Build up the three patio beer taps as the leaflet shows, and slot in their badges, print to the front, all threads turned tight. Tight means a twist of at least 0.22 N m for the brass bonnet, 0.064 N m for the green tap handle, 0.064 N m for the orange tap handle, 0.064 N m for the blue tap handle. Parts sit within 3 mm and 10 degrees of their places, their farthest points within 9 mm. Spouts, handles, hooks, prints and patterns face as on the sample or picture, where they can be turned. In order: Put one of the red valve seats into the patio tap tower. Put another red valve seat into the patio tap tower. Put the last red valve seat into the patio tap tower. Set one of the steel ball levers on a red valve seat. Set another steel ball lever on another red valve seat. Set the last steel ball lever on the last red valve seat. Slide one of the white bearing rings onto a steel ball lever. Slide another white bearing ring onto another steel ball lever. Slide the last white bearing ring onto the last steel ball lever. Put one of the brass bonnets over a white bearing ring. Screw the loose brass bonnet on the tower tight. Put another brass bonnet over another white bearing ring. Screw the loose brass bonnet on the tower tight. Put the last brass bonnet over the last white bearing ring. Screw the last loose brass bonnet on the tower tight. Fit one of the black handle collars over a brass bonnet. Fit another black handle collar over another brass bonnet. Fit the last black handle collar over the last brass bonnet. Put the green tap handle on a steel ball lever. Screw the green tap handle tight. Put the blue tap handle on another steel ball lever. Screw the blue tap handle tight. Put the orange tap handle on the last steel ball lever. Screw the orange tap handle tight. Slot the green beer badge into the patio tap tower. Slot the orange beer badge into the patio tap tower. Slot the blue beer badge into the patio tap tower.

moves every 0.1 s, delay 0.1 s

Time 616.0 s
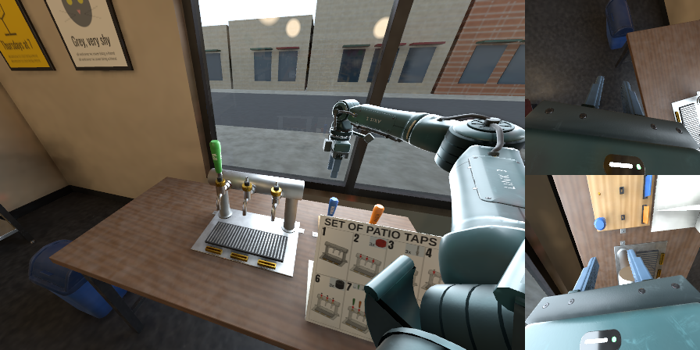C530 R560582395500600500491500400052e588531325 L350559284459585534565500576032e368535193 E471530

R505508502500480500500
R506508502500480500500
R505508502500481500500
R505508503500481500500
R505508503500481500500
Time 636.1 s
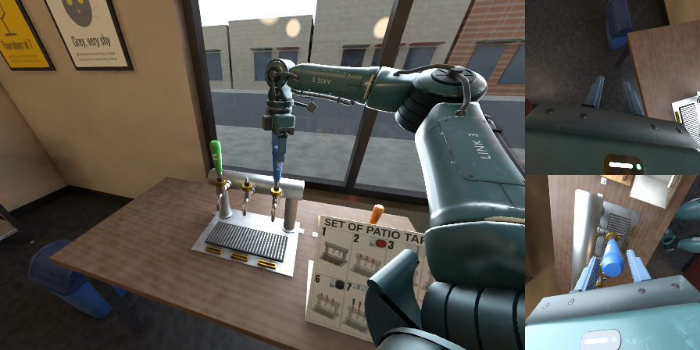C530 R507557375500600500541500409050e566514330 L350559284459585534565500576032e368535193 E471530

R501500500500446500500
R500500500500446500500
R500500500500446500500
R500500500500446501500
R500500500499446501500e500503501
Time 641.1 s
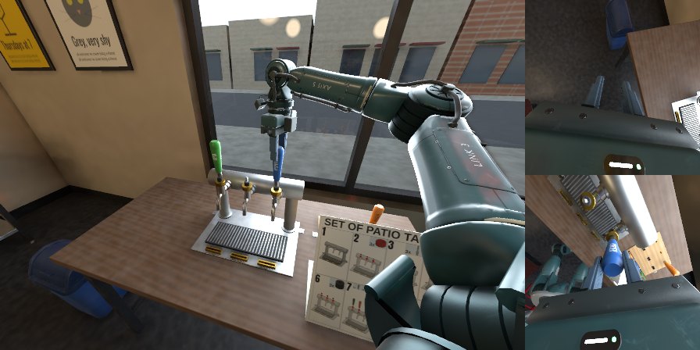C530 R507557375500600500574500567033e567518332 L350559284459584534565500576032e368535193 E471530

R500500500500555499500e499494498
R500500500500555499500
R500500500501554499500
R500500501501554499500
R500500501500554499500e498493497
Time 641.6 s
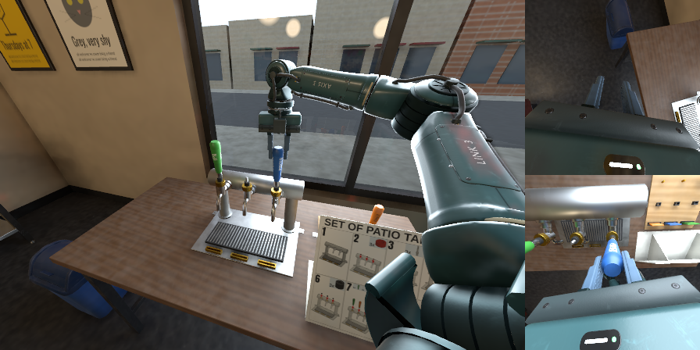C530 R507558375500600500596500473033e567516331 L350559284459585534565500576032e368535193 E471530

R500500500500554499500
R500500500500554499500
R501500500500554499500
R501500500500554499500
R500500500500554499500e497491497
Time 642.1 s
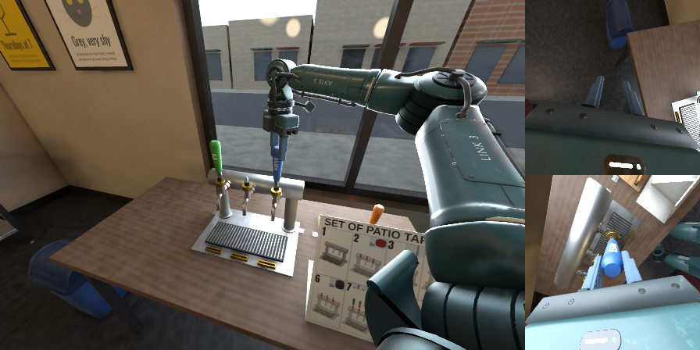C530 R507557375499600500528501404033e567513330 L350559284459585534565500576032e368535193 E471530

R500500500500554499500
R501500500500551499500
R500500500499532499500
hold
R500500500500502500500
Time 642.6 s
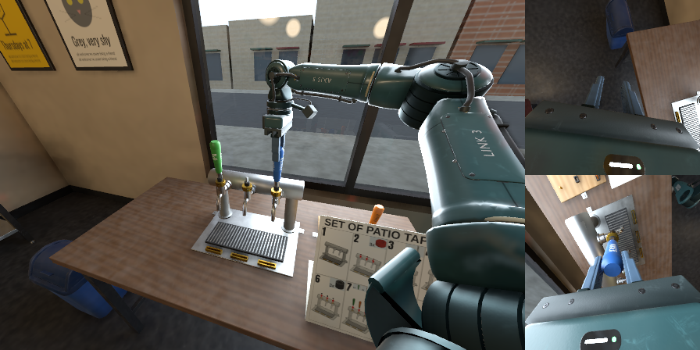C530 R507558375500600500461500408033e566510329 L350559284459585534565500576032e368535193 E471530

hold
hold
R500500500500499500517
hold
hold
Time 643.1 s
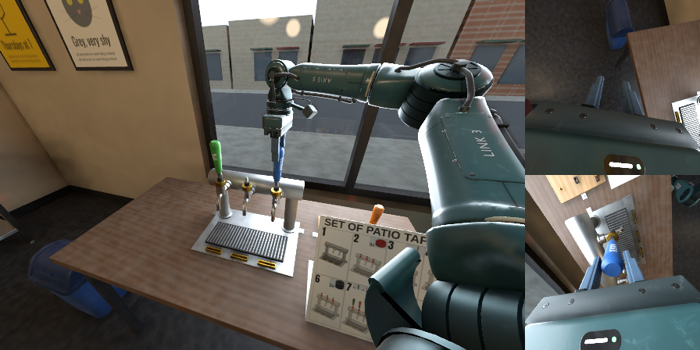C530 R507558375500600500461500408047e566510329 L350559284459585534565500576032e368535193 E471530

hold
R500500500500497500500
R500500500500479500500
R500500500499459500500
R500500500499449500500
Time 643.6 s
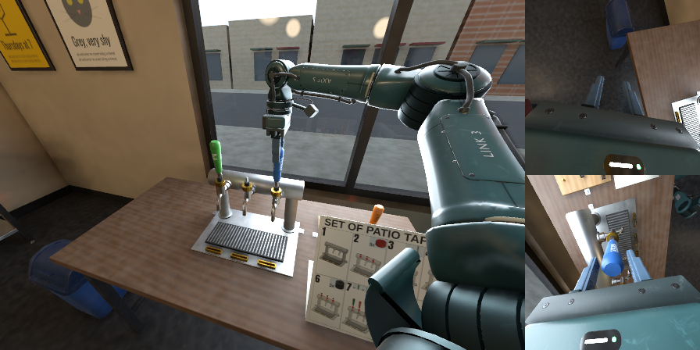C530 R507558375500600500491500400050e566512329 L350559284459585534565500576032e368535193 E471530

R500500500500448501500
R500500500500448501500e502503501
R501500500500448500500
R500500500500447500500
R500500500499447500500
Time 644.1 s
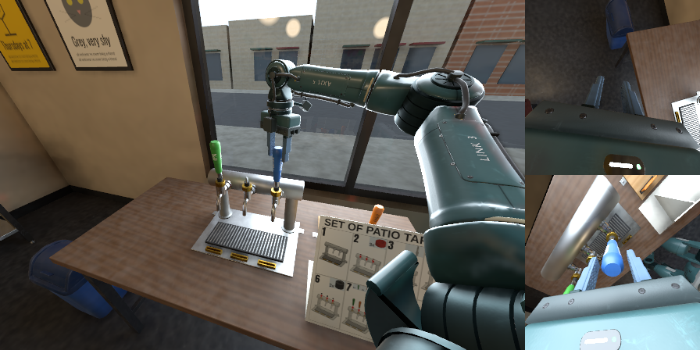C530 R508558375500600500578500437050e567515331 L350559284459585534565500576032e368535193 E471530

R500500500499448500500
R500500500500448501500
R500500500500447501500e501503501
R500500500500447500500
R499500500500448500500
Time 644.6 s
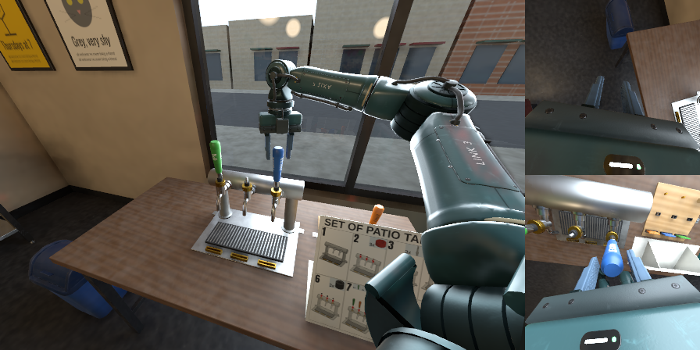C530 R507558375500600500596500529050e567517332 L350559284459585534565500576032e368535193 E471530

R500500500499448501500
R501500500499448501500
R500500500500448500500e499501501
R499500500500447500500
R499500500500447500500
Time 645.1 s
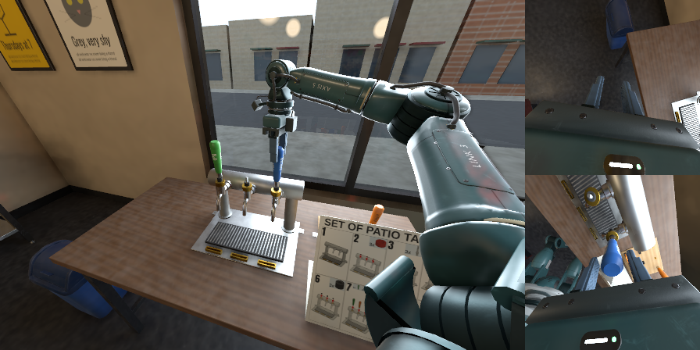C530 R507557375500600500529500596050e567519332 L350559284459585534565500576032e368535193 E471530

R501501500499448501500
R501500500499448501500
R500500500500448500500e500501500
R499500500500447500500
R499499500500447500500
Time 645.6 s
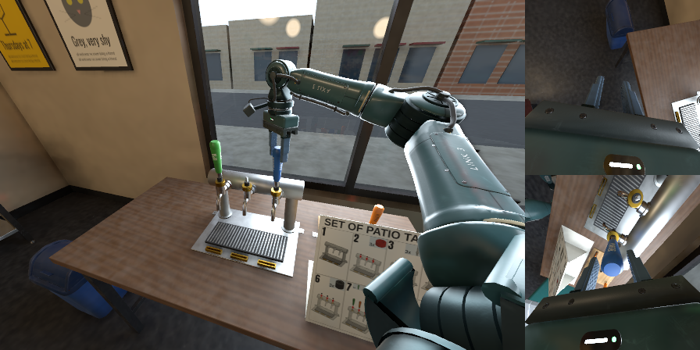C530 R507557375500600500437500578050e567521333 L350559284459585534565500576032e368535193 E471530

R500500500499448501500
R501500500499448500500
R500500500500448500500e500502501
R499500500500448501500
R500500500499447501500
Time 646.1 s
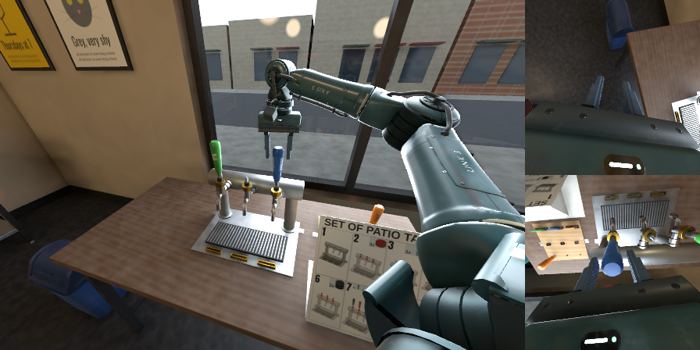C530 R507558375500600500400500492050e567523334 L350559284459584534565500576032e368535193 E471530

R501501500499447500500
R500500500500451500500e500500500
R500500500500470500500
R500500500500489500500
hold
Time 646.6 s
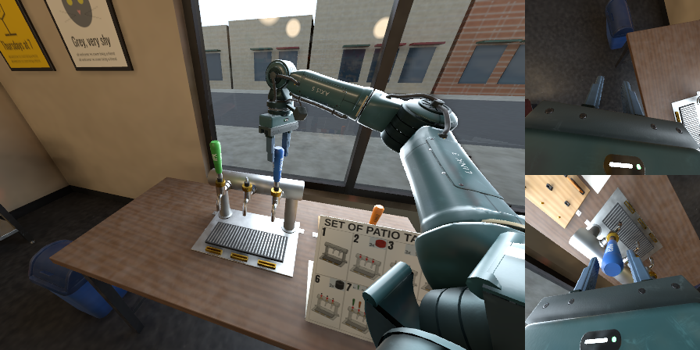C530 R507558375500600500427500432050e567524334 L350560284459584534565500576032e368535193 E471530

hold
R500500500500500500479
hold
hold
hold
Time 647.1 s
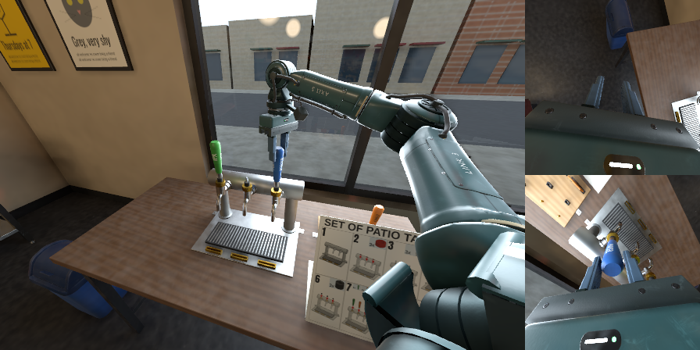C530 R507558375500600500427500432034e567524334 L350560284459585534565500576032e368535193 E471530

hold
hold
R500500500500504500493
R500500500500523500504
R500500500500543500500
R500500500501552500500
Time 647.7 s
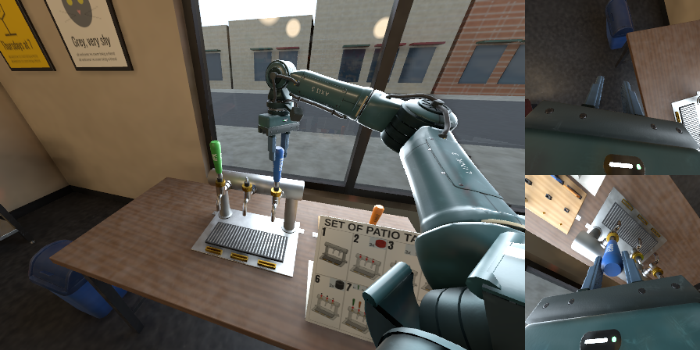C530 R507558375500600500409500459033e567524334 L350560284459585534565500576032e368535193 E471530

R500500500501554499500e500495498
R500500500500554499500
R500500500500554499500
R500500500500554499500
R500500500500554499500e500495498
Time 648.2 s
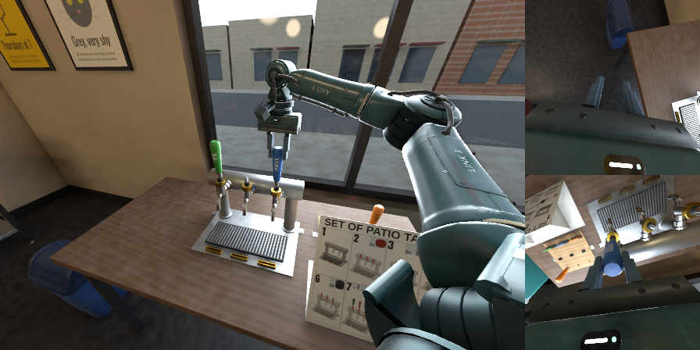C530 R507558375500600500417500555033e567522334 L350559284459585534565500576032e368535193 E471530

R500500500500554499500
R500500500500554499500
R500500500500554499500
R500500500500554500500e500494498
R500500500501555500500
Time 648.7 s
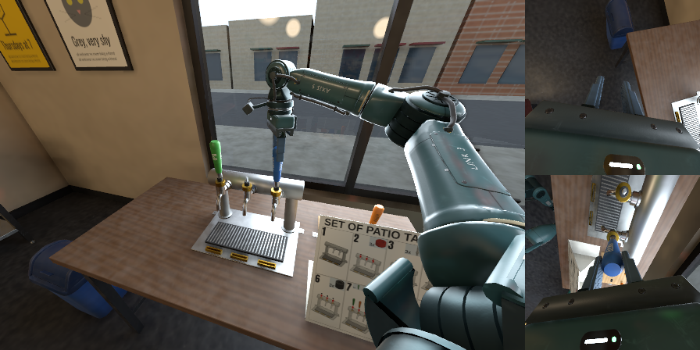C530 R507558375500600500502500600033e567520333 L350559284459585534565500576032e368535193 E471530

R500500500501555499500
R500500501500554499500
R500500501500554499500
R500500500501554499500e500494498
R500500501501554499500
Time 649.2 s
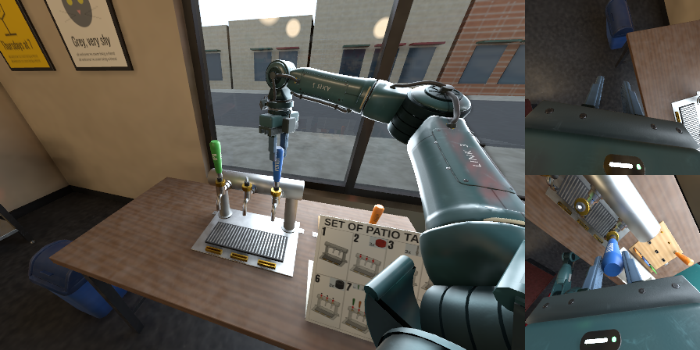C530 R507558375500600499586501551033e567518332 L350559284459584534565500576032e368535193 E471530

R500500501501554499500
R500500501501554499500
R500500500501554499500e499493497
R500500500500554499500
R500500500500554499500
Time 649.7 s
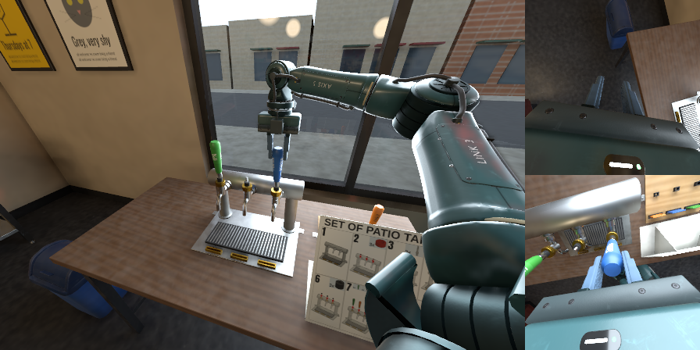C530 R507558375500600500589500455033e567515331 L350559284459585534565500576032e368535193 E471530

R500500500500555499500
R500500500500555499500
R501500500500554499500e498492497
R501500500500554500500
R500500500500551500500
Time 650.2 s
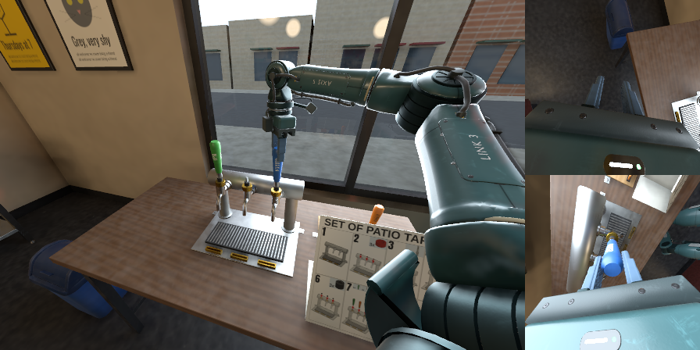C530 R507558375500600500510500400034e567512329 L350559284459585534565500576032e368535193 E471530

R500500500500532500500
R500500500499512499500
hold
R500500500500501500500
hold
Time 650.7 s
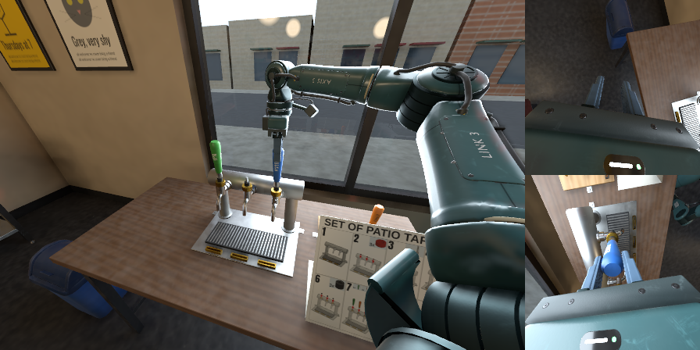C530 R507558375500600500482500402033e566512329 L350559284459585534565500576032e368535193 E471530

hold
R500500500500501500523
hold
hold
hold
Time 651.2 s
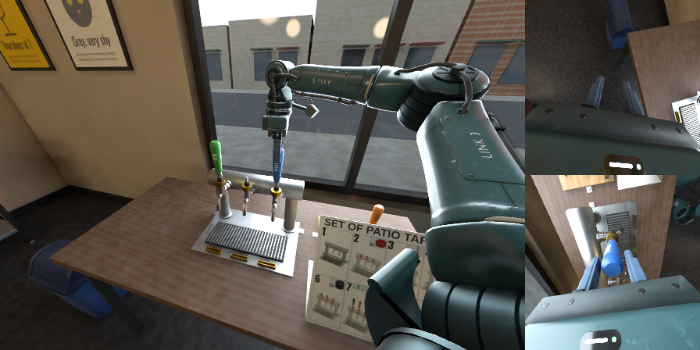C530 R507558375500600500481500402052e566512329 L350559284459585534565500576032e368535193 E471530

hold
hold
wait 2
R500500500500484500500
R500500500500468500500
R500500500500462500500
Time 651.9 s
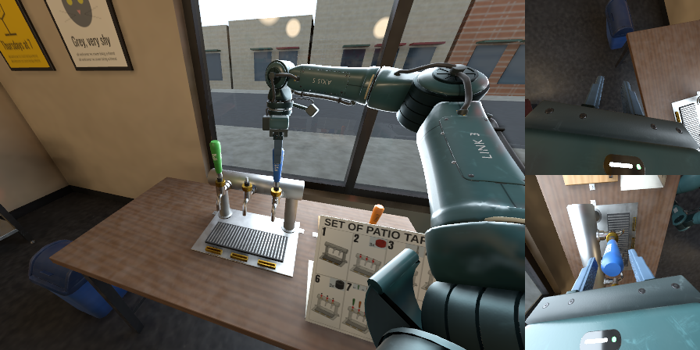C530 R507558375500600500504500400056e566513330 L350559284459585534565500576032e368535193 E471530

R500500500499462501500
R500501500499462501500e500502501
R500499501500464500500
R500493500500478500500
R500486500500492500500
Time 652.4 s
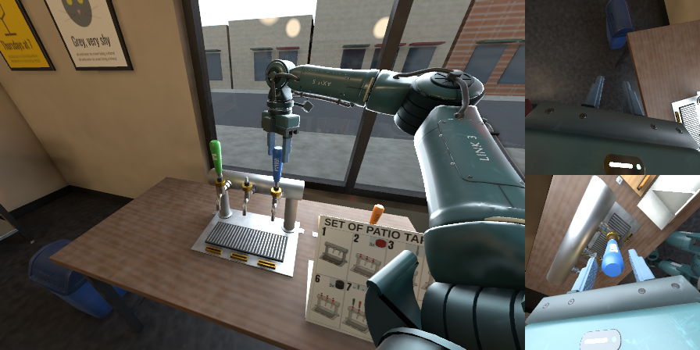C530 R507557375500600500561500421056e566514330 L350559284459585534565500576032e368535193 E471530

R500477500
R501472500500500500496
R506475502500498500500
R515482504500494500500
R530493507500490500500
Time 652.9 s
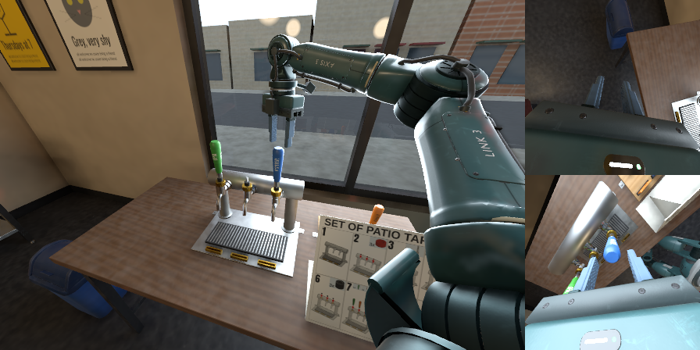C530 R511545376500600500565500424052e565510329 L350559284459585534565500576032e369535193 E471530

R542502510500487500500
R548510511500485500500
R550515512500484500500
R550519512500482500500e528515492
R549522511500481500500
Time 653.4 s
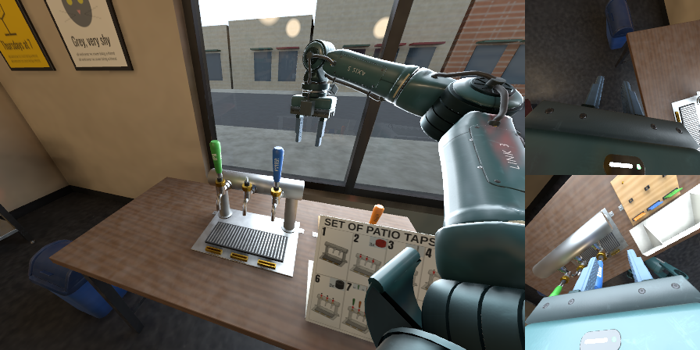C530 R536550382500600500584500446052e580517326 L350559284459585534565500576032e368535193 E471530

R547523510500481500500
R546525510500481500500
R545526509500481500500
R545526508500481500500
R544526507500481500500
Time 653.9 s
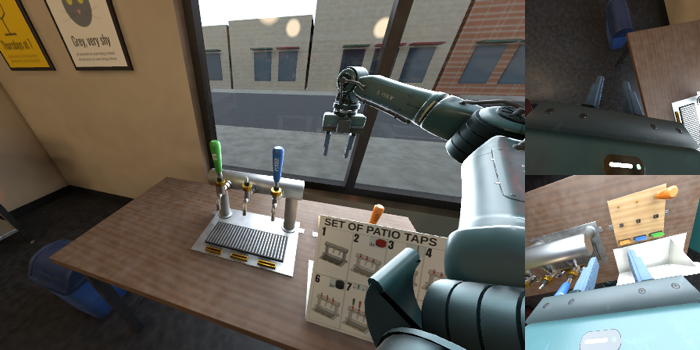C530 R561564387500600500598500478052e592527321 L350559284459585534565500576032e368535193 E471530

R543527507500481500500
R543528506500480500500
R543530505500480500500
R543531503501481500500
R543532502501481500500
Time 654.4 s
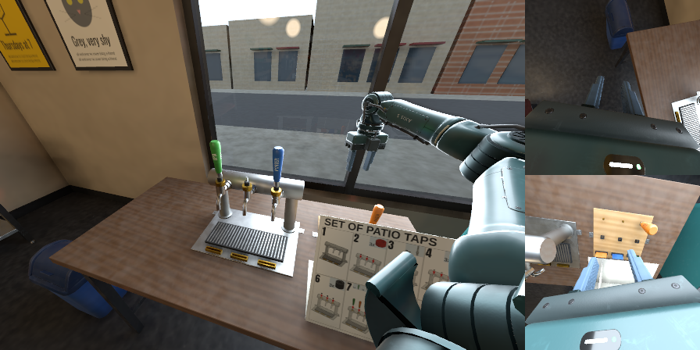C530 R584579390500600500599500514052e599536317 L350559284459585534565500576032e368535193 E471530

R543533500500481500500
R543534499500482500500
R541536497500482500500
R537538496500483500500
R529539496501485500500
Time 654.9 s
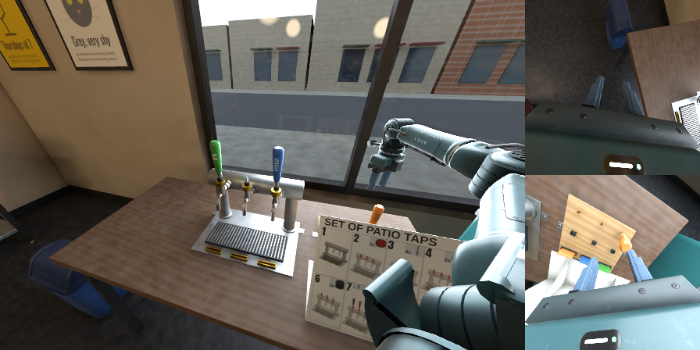C530 R606599389499600499589501546052e602542315 L350559284459585534565500576032e368535193 E471530

R520538497501487499500
R510530497
R503519499500497500500
R500508500
hold
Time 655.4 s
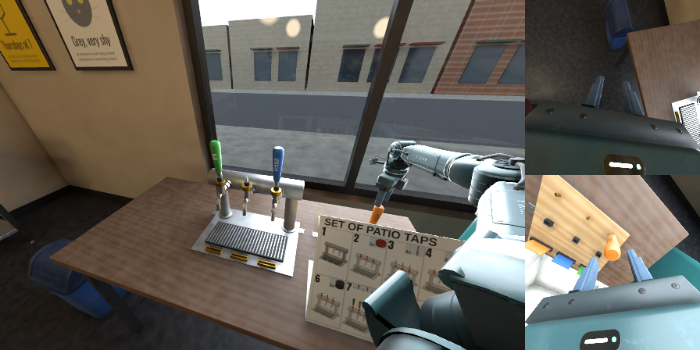C530 R612612388500600500582500557052e602545315 L350559284459585534565500576032e368535193 E471530

R499500500
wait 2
R500501500
R499503500
R499507500
R500511500
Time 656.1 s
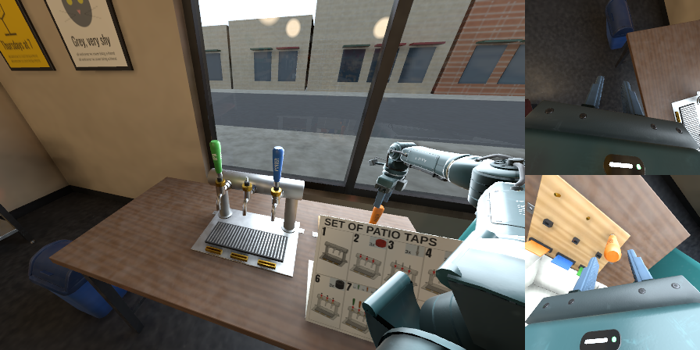C530 R612614388500600500582500557052e601545315 L350559284459585534565500576032e368535193 E471530

R501514500
R500514500
R500514500
R500514500
R500512500
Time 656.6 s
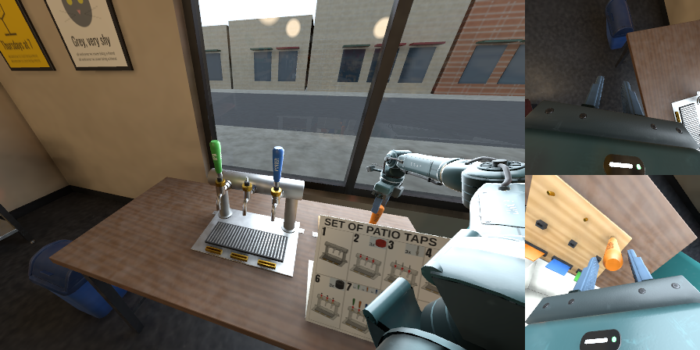C530 R612622388500600500582500557052e600546317 L350559284459585534565500576032e368535193 E471530

R500508500
R500504500
hold
hold
R500500500500500500471
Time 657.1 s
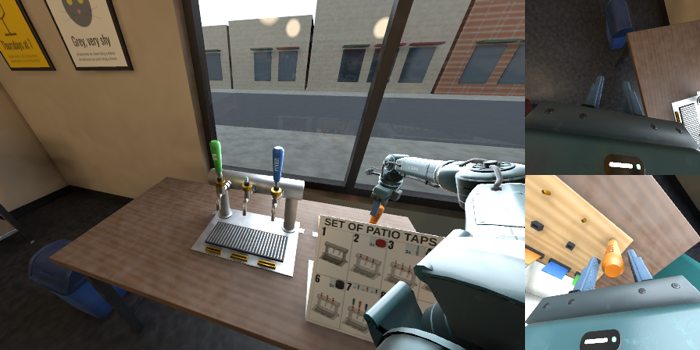C530 R612624388500600500582500557052e599547317 L350559284459585534565500576032e368535193 E471530

hold
hold
hold
hold
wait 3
R500494500
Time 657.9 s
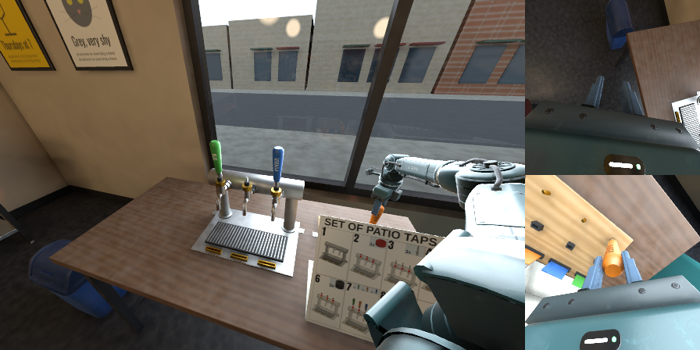C530 R612624388500600500582500557033e599547317 L350559284459585534565500576032e368535193 E471530

R500486500
R499476500
R497468501
R491460503
R483455505
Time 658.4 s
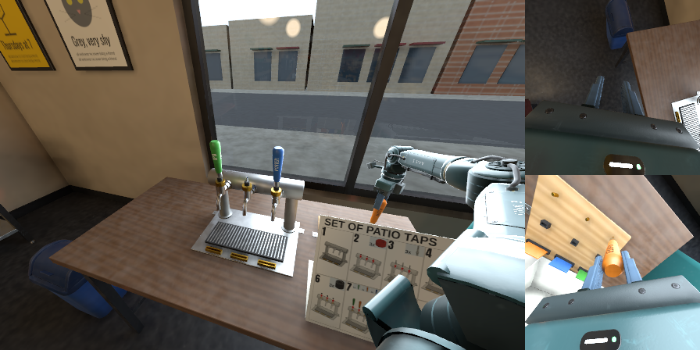C530 R611612389500600500582500557033e602544315 L350559284459585534565500576032e368535193 E471530

R475456507
R468459508
R463463508
R460466507
R458469506
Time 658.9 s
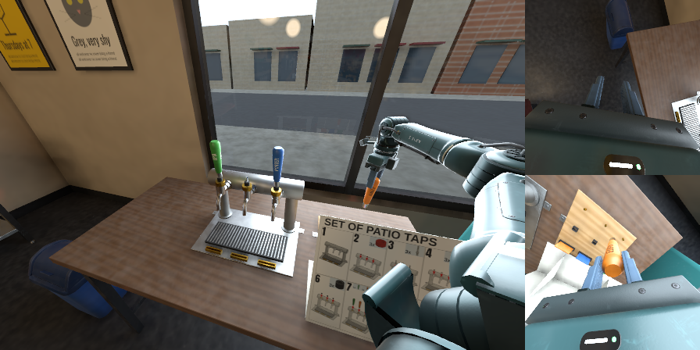C530 R595590392500600500582500557033e599539318 L350559284459585534565500576032e368535193 E471530

R457471506
R455472505e485485510
R454474503e484485511
R453475502e482485511
R453477501
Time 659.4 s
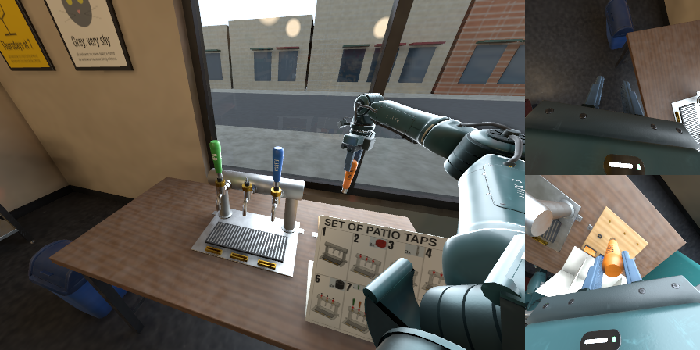C530 R571575394500600500582500557033e590532324 L350559284459584534565500576032e368535193 E471530

R452477501
R452478500
R452480498
R451481497
R451482497
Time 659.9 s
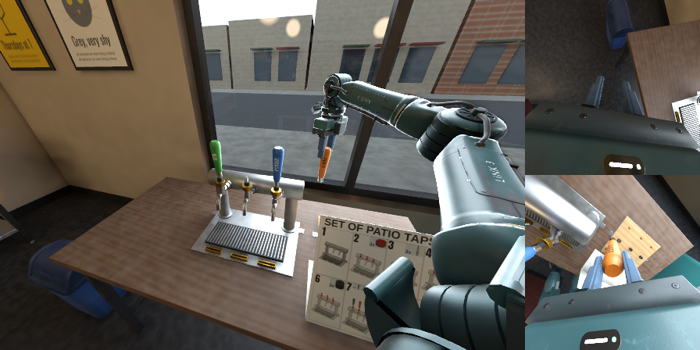C530 R545563394500600500582500557033e577525330 L350559284459585534565500576032e368535193 E471530

R450483496
R450484495
R450484494e467486506
R450485493
R450486492
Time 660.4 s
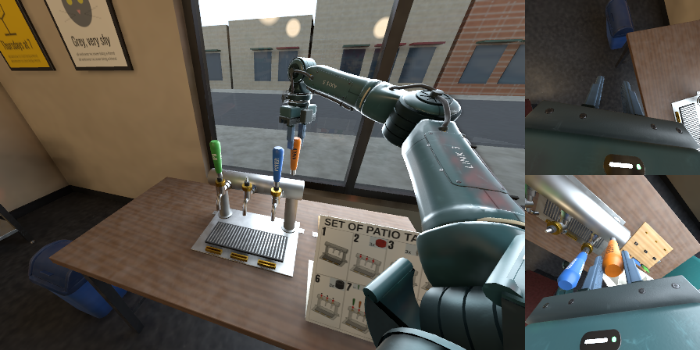C530 R518554391500600499582500557033e560518334 L350559284459584534565500576032e368535193 E471530

R450488490
R450489490
R451490489
R455493489
R465498491
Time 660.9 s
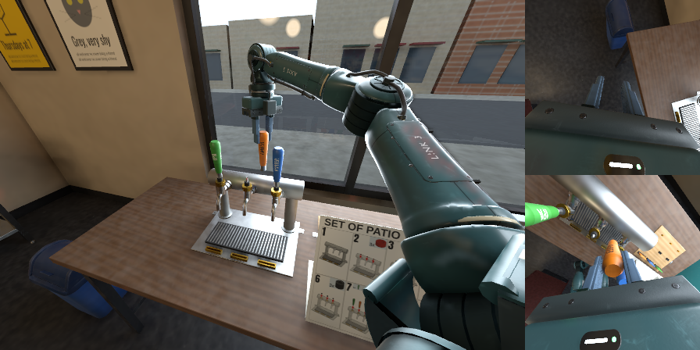C530 R491548386500600499582501557033e539515334 L350559284459585534565500576032e368535193 E471530

R476502493
R488507496
R496510499
R500507500
hold
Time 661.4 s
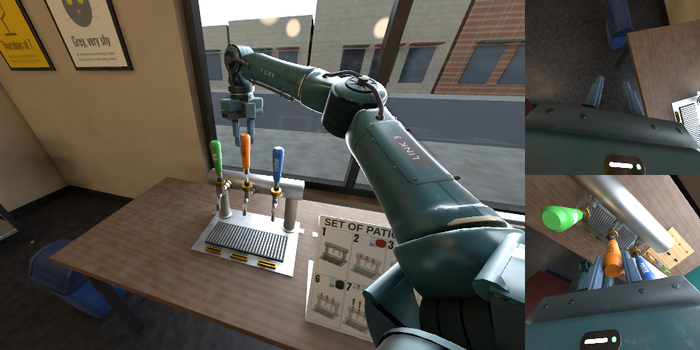C530 R482551383500600499582501557033e535516335 L350559284459585534565500576032e368535193 E471530

hold
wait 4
R501501500
R501502499
R501504499
R500506500
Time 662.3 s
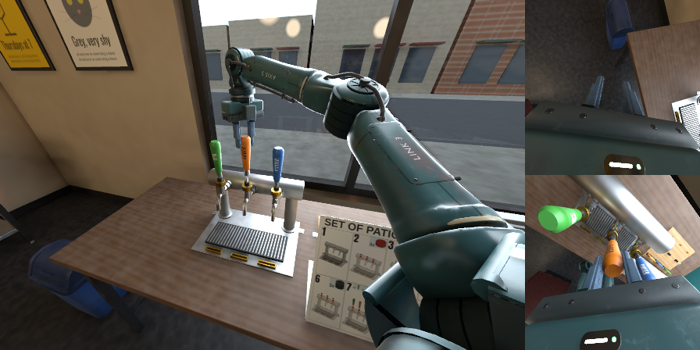C530 R482552383500600499582501557033e537516335 L350559284459585534565500576032e368535193 E471530

R500510500
R500512500
R501510500
R500507500
R500503500501500499500
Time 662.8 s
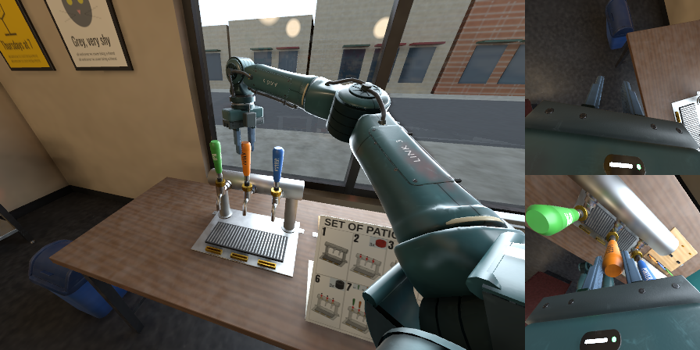C530 R482556383499600499582501557033e538518336 L350559284459585534565500576032e368535193 E471530

hold
hold
hold
R501503501500521499500
R501503501500541499500e500495498
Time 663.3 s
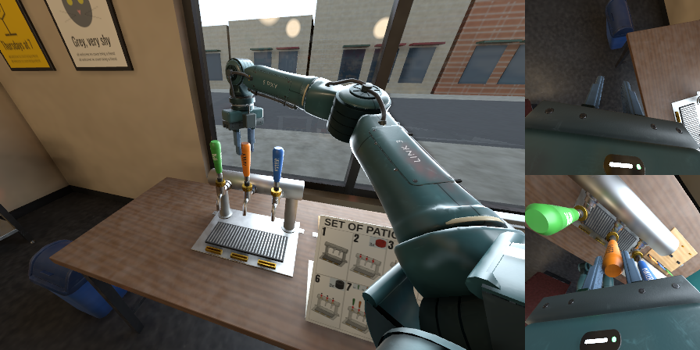C530 R482556383500600500588500547033e538518336 L350559284459585534565500576032e368535193 E471530

R501503501501550499500
R501503501501551499500
R501502501500551499500
R501502500500551499500
R500502500500551499500
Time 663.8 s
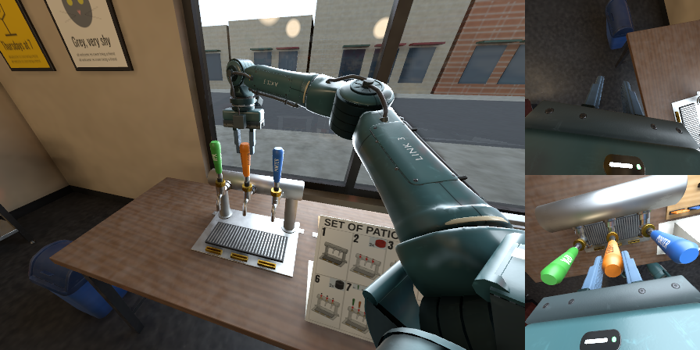C530 R482557383499600500591500458033e539516335 L350560284459584534565500576032e368535193 E471530

R500502500500551499500
R500502500500551499500
R500502500500551499500
R499502501500551499500
R499502501500551499500e497494496
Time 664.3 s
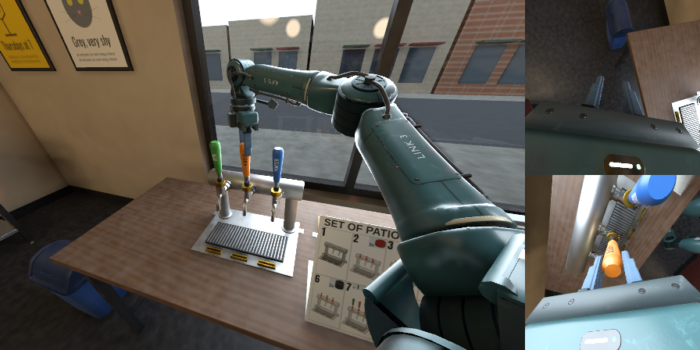C530 R482557383500600500520500402033e539515335 L350559284459584534565500576032e368535193 E471530

R499502501500551499500
R499502501500548499500
R499502502500531500500
hold
hold
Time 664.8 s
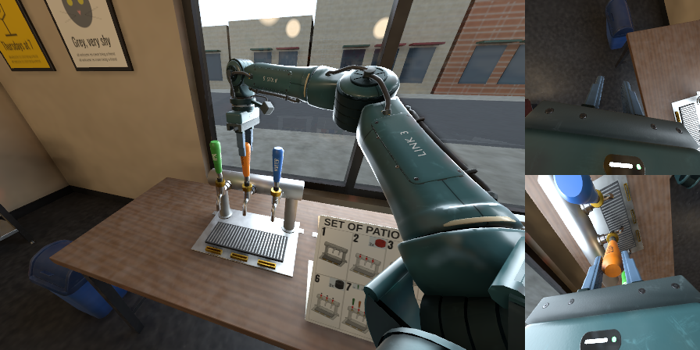C530 R482557382500600500457500410033e538512334 L350559284459584535565500576032e368535193 E471530

hold
R499502502500501500517
hold
R499501501500500500500
R500499500
